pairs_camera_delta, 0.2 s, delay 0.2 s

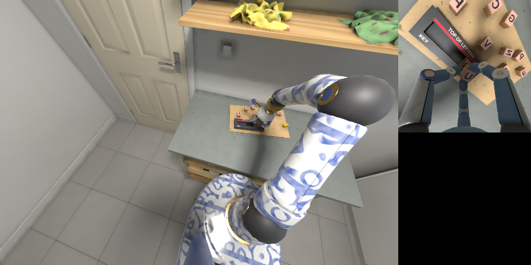R 350 -65 804, 3 31 95, 98 -19 3, 25, tips 0 -17 144, 21 9 146, -20 8 146. Base. Camera 723, 0 -53 -85

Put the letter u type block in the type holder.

position x=-30 y=-4 z=+12 rotation rx=+3.2 ry=+5.8 rz=+18.2 grip=-15 thumb thumb_x=+0 thumb_y=+0 thumb_z=+0 index index_x=-7 index_y=-1 index_z=-2 middle middle_x=+7 middle_y=-1 middle_z=-2 | base forward=+0 left=+0 turn_left=+0.0
